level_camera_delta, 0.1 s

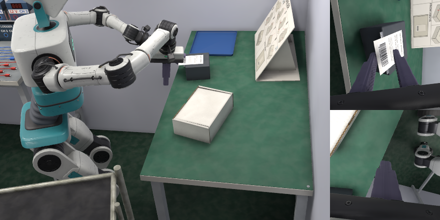R -113 982 1446, -14 98 14, -99 -14 -2, 0. L -49 1031 1695, 81 59 -5, 59 -81 -4, 35. Base. Camera 1118, -7 61 79, 99 12 0

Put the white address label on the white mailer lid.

R500500500500500500501 L500494500500500500465 B500500500
